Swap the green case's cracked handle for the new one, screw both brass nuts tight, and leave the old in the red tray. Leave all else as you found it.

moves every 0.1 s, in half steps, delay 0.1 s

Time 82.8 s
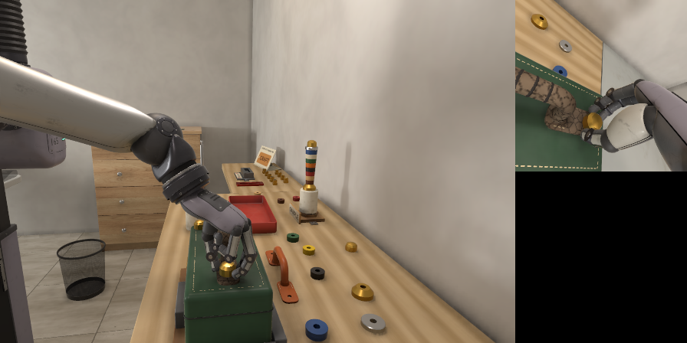C513 R493557353500600500593500462021t512522605i521556606m505556606r491536547e409487326

R499498502499626502500
R502498504500638500500m500501500
R501500506498644499500t500500499r500499504
R499500504498644499500t500501500
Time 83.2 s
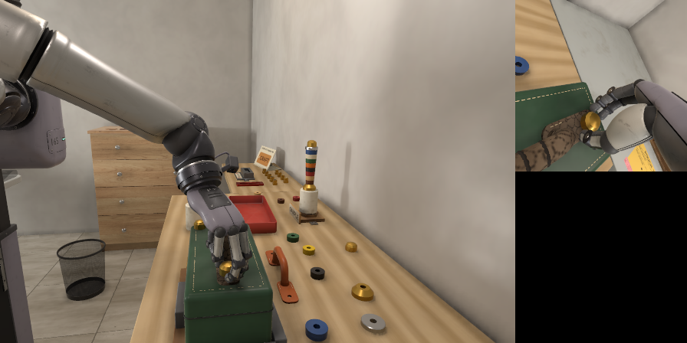C513 R494557352500600501544501410026t513520605i521558606m505558606r491536548e425478339

R498498506498644499500i499500500r500499504
R498498506500644500500i499500499r501499504
R498498506500644500500
R499498504500644500500
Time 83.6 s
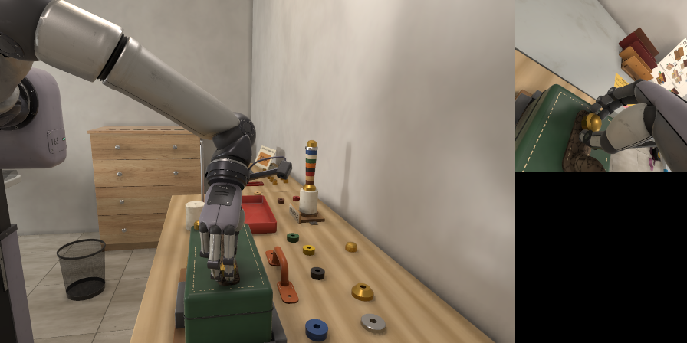C513 R494557352500600500465500406025t513520605i520558605m505558606r492534553e438480352

R499498504499644502500
R498498503500644500500
R498498503500642500500m501500500r500500501
R498498503500642500500
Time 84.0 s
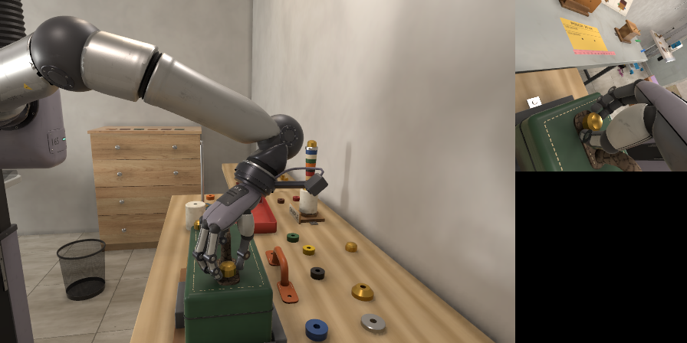C513 R494557353500600500408500461025t513521605i520558605m505558606r492534554e445489359

R499498502502644501500i500499501
R499498502502644501500
R497498500500644500500i500499500
R497496500500636500500
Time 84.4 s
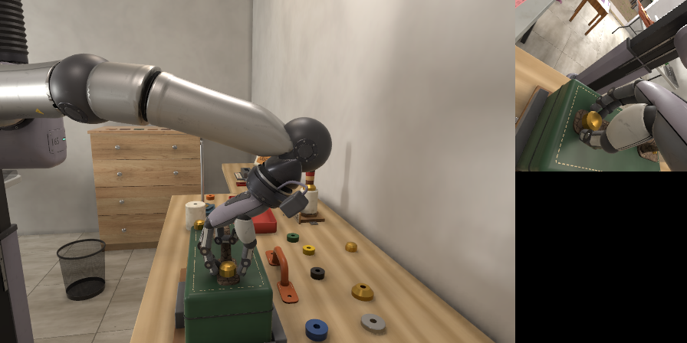C513 R494558353500600500408500540024t513521605i520557606m506558606r492534555e446498359

R496494499502600501500
R497494500502556501500
hold
hold
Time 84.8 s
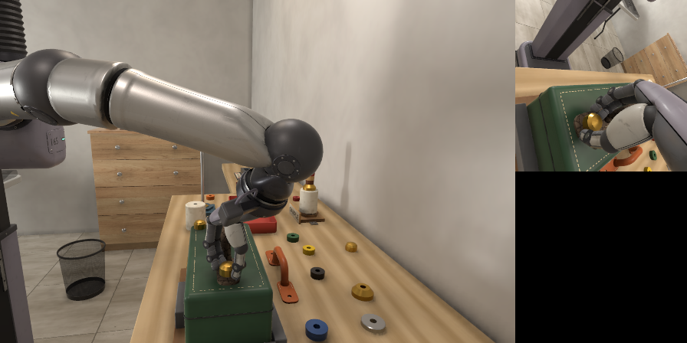C513 R493557353500600500433500574024t513521605i520557605m506558606r492534555e442497352

hold
hold
Rt500506500i500495500m500494500
hold
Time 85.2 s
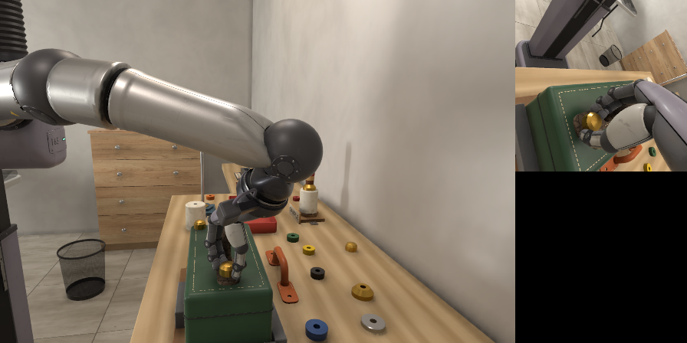C513 R494557353500600500434500575022t513522605i520556605m506557606r492534555e442497352

Rt500506500i500495500m500494500
Rt500505498i500498499m500497498
Rt501514496i499494498m499494497r500500499
Rt502521492i498491497m499490495r500500498
R499498502498476499500t502523492i498490497
R498498503498432499500i498489497m500489496r500500498
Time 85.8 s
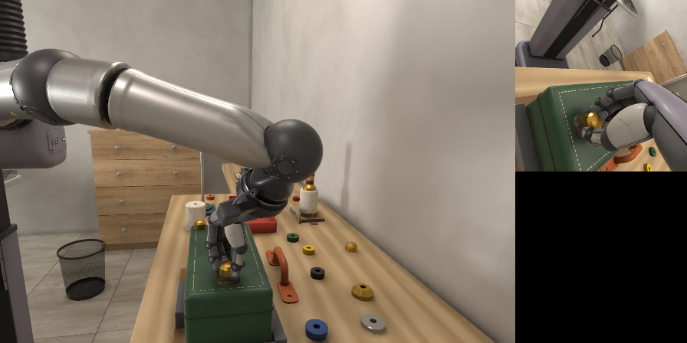C513 R494557352500600500433500575016t513525604i520554605m505554605r492534553e442497352

R498498503498390499500r500500498
R498498503500366500500m500489495r500500498
R498498503500356500500r500500498
R496498502499352502500
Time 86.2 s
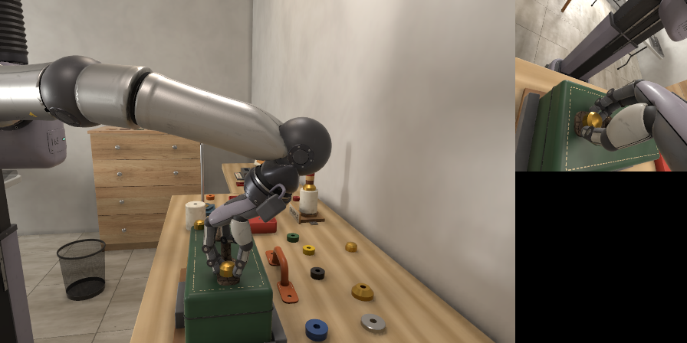C513 R494557353501600500404501526016t514525605i520554606m505553605r492534551e446497360

R497498500499350502500m499490496r500500498
R497498500499350502500
R497498500500352500500t500522492r500500498
R497496500500352500500
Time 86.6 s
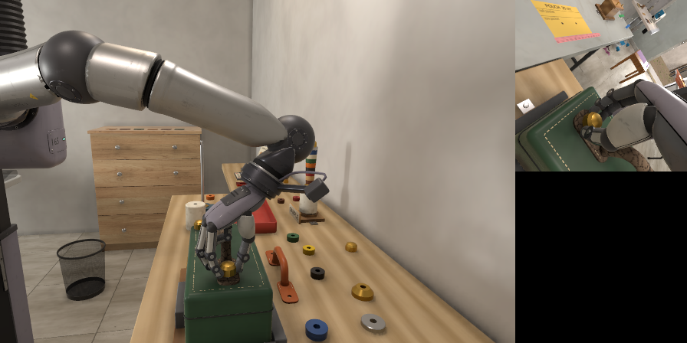C513 R494557353500600500416500446016t514525605i520553606m505553605r492534549e443487357

R497498500500352500500
R496498502500352500500i499490496r499501499
R496498502500352500500
R496498502500352500500
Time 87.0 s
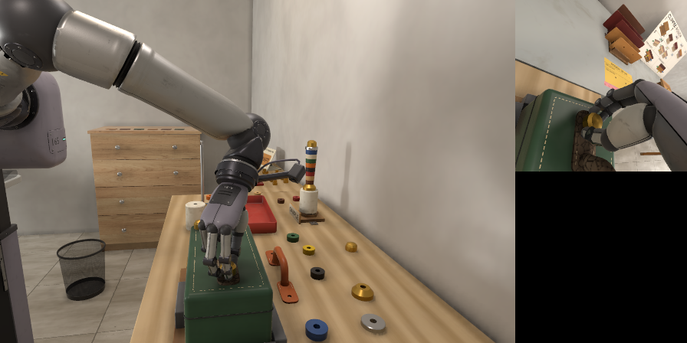C513 R494557352500600500483500401016t512524605i520553605m504553605r491535548e434479347

R499496502500352500500
R499496502500352500500
R497498500501354498500
R496498502501356498500
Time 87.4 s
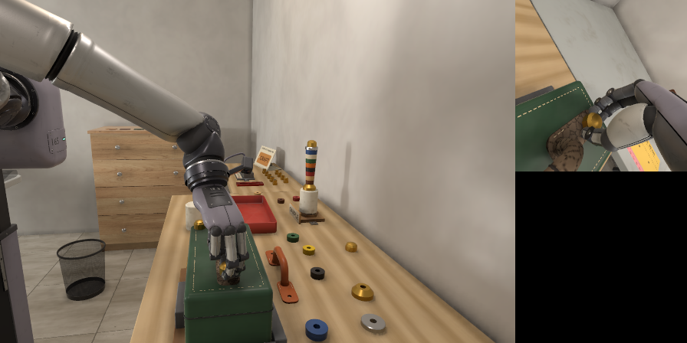C513 R494557352499600500561501421016t513524605i520553605m505553605r491535547e419481333

R498498503500378497500
R499498504500420497500
R500498503500460497500
hold
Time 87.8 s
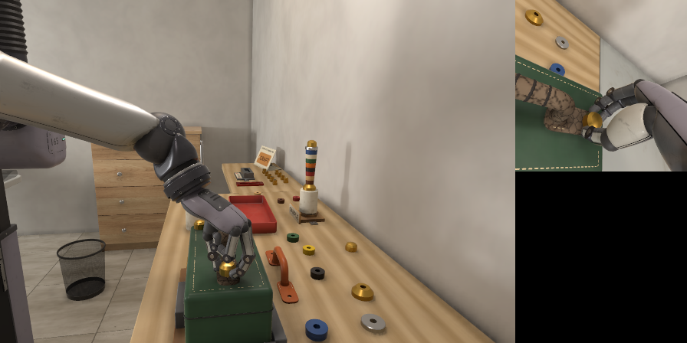C513 R493557353500600500596500472015t513525605i521553605m504553605r491535547e407489325

hold
hold
hold
hold
hold
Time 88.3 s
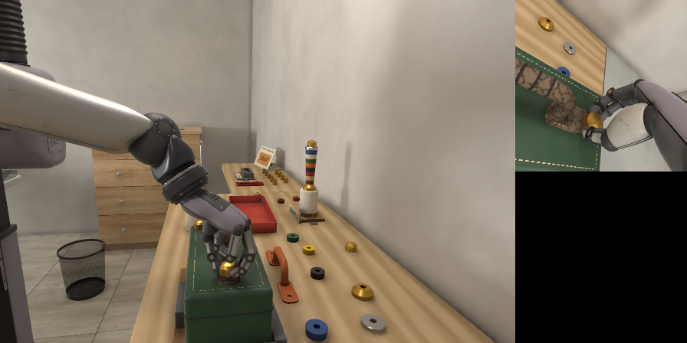C513 R493557353500600500597500475016t513525605i521553605m504553605r491535547e407490325

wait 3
R500496503500502500500t500512496i499494498m500495498
R500496503500506500500t500501500i500499500m500499500
R500498503500512500500t500499500i500501500m500501500
R500498503500522500500t500498500i500503500m500503500
R499498502500558500500t500498500i500504500m500504500
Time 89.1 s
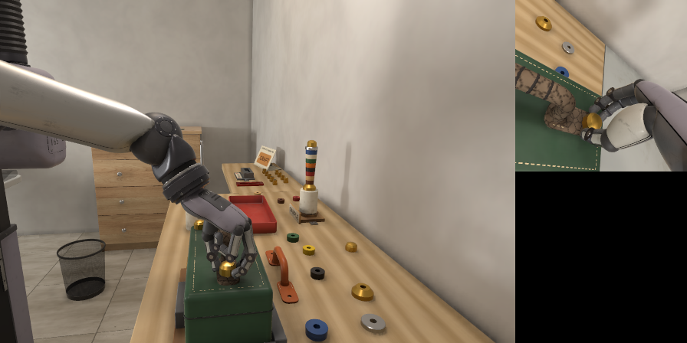C513 R494557353500600500596500471019t512522605i521554605m504555606r491535547e408488325

R499498502500596500500
R499498502500626500500i500501500
R502500504498638499500r500499504
R501498506498644499500
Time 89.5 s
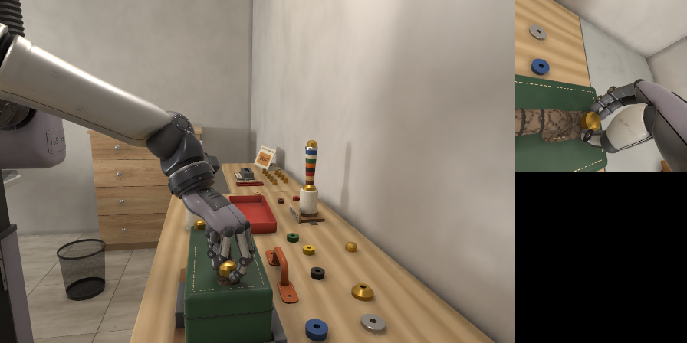C513 R493557352499600501569501427024t512521605i521557605m504558606r491535547e421479335

R499500504497644500500
R499498504499644502500t501500499
R499498504500644500500
R498498506500644500500
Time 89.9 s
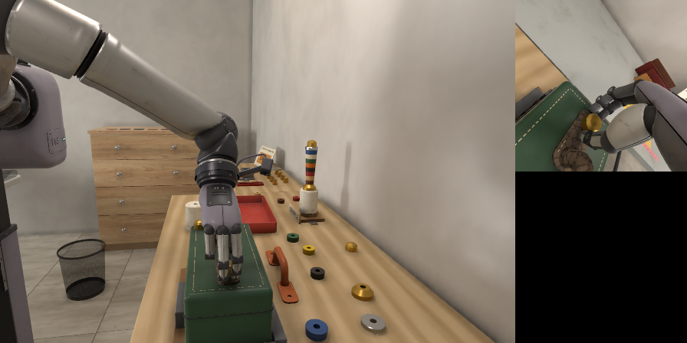C513 R494557352500600500495500400025t512520605i521557605m504558606r491534551e435479349

R498498506500644500500
R498498506500644500500r500500501
R498498503500644500500i499500500m501500499r501500503
R498498503500644500500
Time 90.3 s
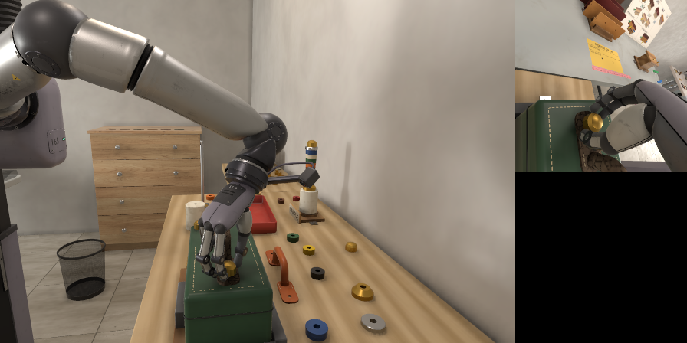C513 R494557352500600500424500435025t513520604i521557605m504558606r491534552e444487358

R499498502500642500500t500501500r500500503
R499498502500642500500
R499498502502644501500
R497498500502644501500
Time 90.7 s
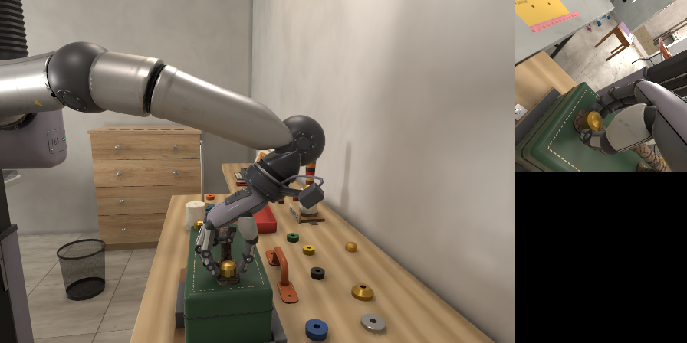C513 R494557353500600500401500510024t513521604i520557605m505558605r491534555e447497361

R497496500502636501500
R497496500502600501500
R497494500
R498496503500522500500
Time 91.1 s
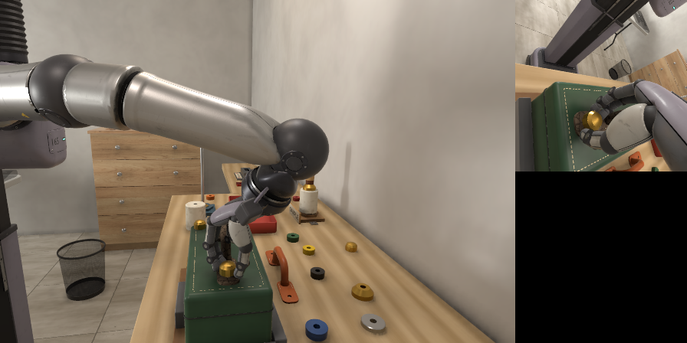C513 R494557353500600500430500571024t513521604i520557605m505558605r491534555e442498353

hold
hold
hold
R497498498
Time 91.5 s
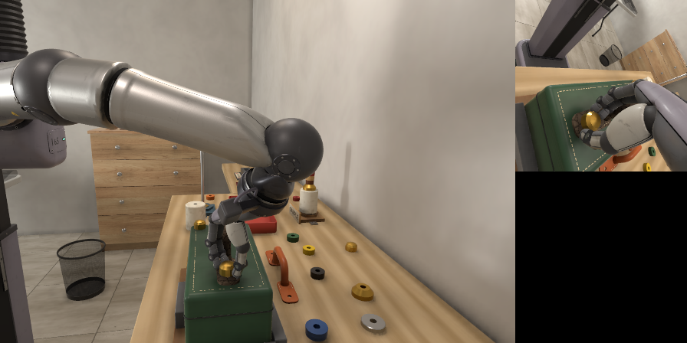C513 R494557353500600500434500575024t513521604i520557605m505558605r491534555e442497352

R495498497
hold
R496498499
hold
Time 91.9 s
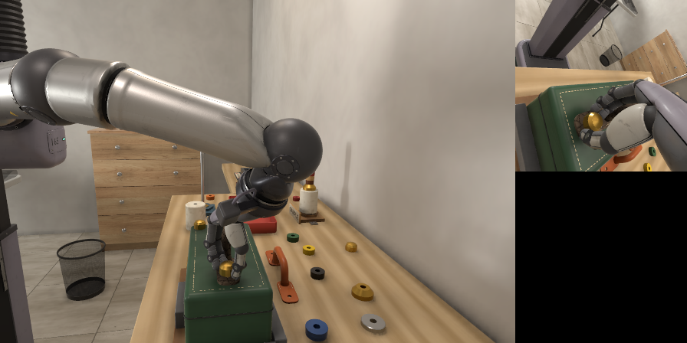C513 R494557352500600500434500575024t513521604i520557605m505558605r491534555e442497351

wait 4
R496498502
hold
hold
hold
Rt500503500i500496500m500497500
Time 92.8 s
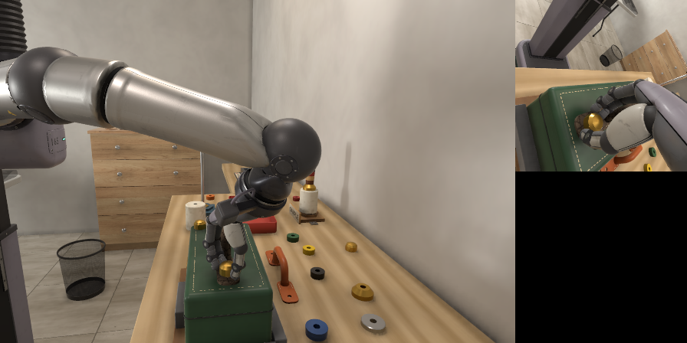C513 R493557352500600500433500575024t513521604i520557605m505558605r491534555e441497351

Rm500496500
Rt500503500i500495500m500496500
Rt500499500i500495500m500501500
Rt499500500i500499500m500499500
Rt500509498i499497499m500496499r500500499
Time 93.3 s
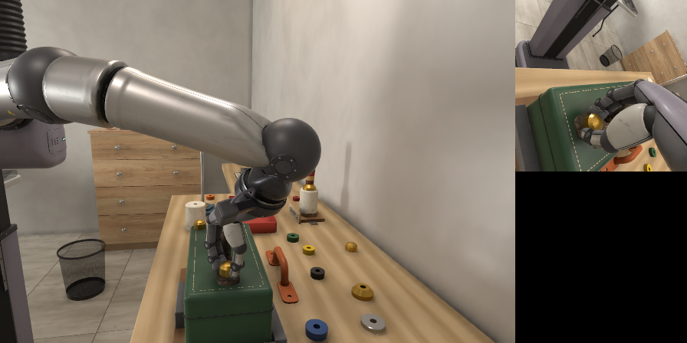C513 R493557352500600500433500575019t513523604i520553606m505556605r491534555e441497351

Rt501516496i499494498m499492498r500500497
Rt501513497i499495498m500494498
R498498503500494500500t501513496i499494498m500493497
R498498503500454500500r500500498
R498498503498410499500t502515496i499492498m499491497r500500498
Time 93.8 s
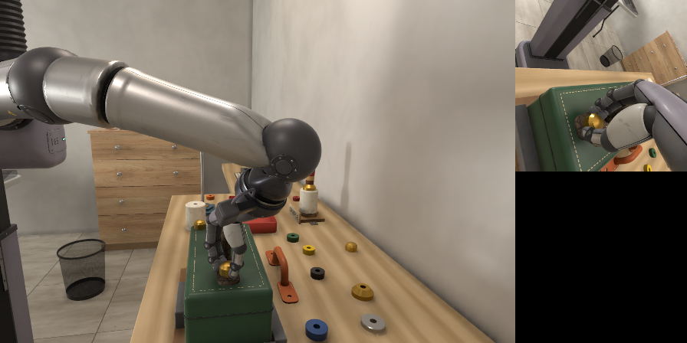C513 R493557352500600500429500571017t513524604i520553605m506555605r491534552e442497352

R498498503498374499500t501515495r500500498
R498496503500360500500t501516495r500500498
R496496502499354502500t500518494i499491497r500501498
R496496502499352502500t500521493i499490497m500491497r500501498
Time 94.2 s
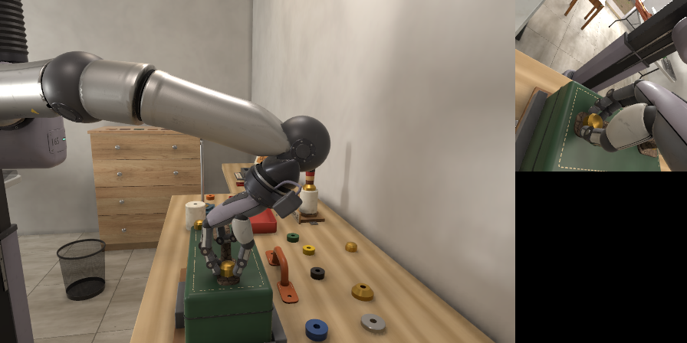C513 R493557352501600500400501506016t515524604i520552605m505553605r491535549e446495359

R496498502499350502500t499521492r500501498
R496498502500350500500
R496498502500350500500r500501499
R494498501500350500500
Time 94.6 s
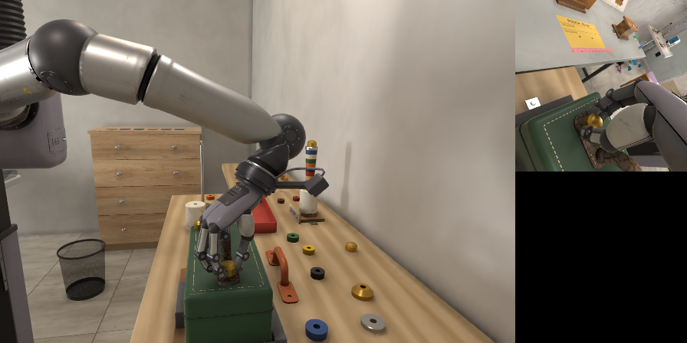C513 R494557352500600500428500430016t515524604i520551605m505553605r491536547e442485355

R494498501500350500500
R494498501500350500500
R493498503500352500500
R493498503500352500500
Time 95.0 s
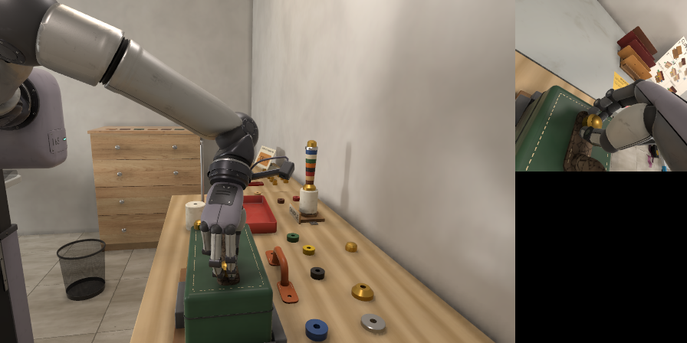C513 R494557352500600500503500400016t515523604i520551605m505552605r491536547e432479345

R493498503501352498500t498522493m500493497
R492498501501350498500
R492498501501354498500
R492498501501360498500
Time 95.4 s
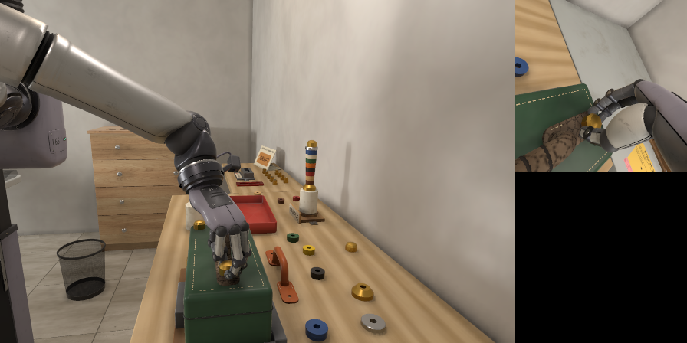C513 R493557352499600500575501434016t515524605i521551605m505553605r491536547e416483331

R496496502500396497500t497522492
R498494503500438497500
R499490502t497520492i497489495m500491496
R499486502
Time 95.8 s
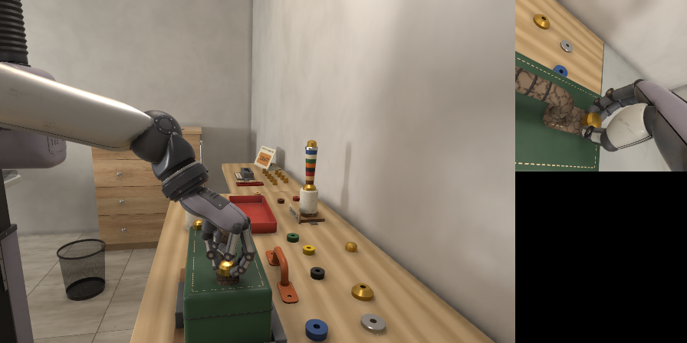C513 R493556352499600499597500474015t512525604i521552605m505555606r491536547e406491324

hold
Rt503518494i498492498
Rt504513497i498495499m500491497
Rt505513496
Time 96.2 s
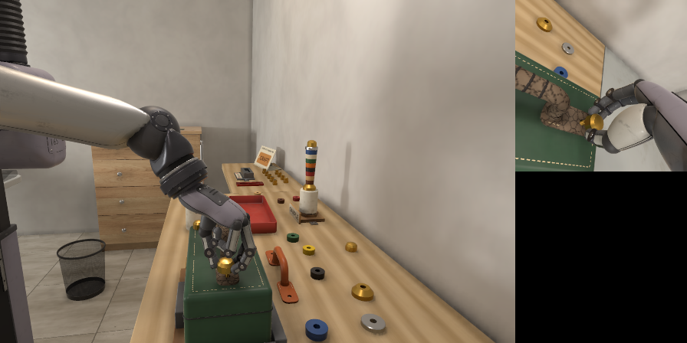C513 R493555352500600500597500475016t509525604i520551605m505555606r491536547e405492324

Ri498494498
Rt504514496
hold
hold
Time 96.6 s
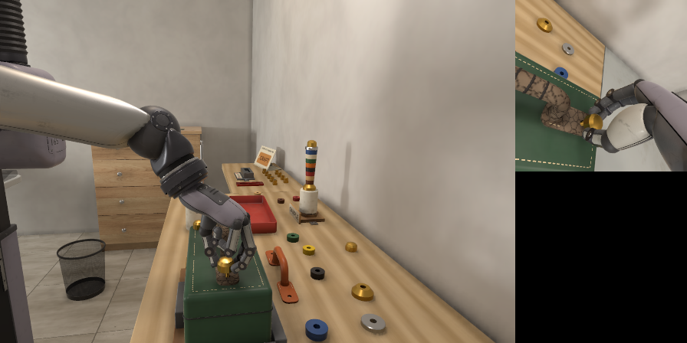C513 R493555352500600500597500475016t512524604i520552605m505555606r491536547e405492324

R500498503
Rt502516495i499493497
hold
Ri499492497m500492496
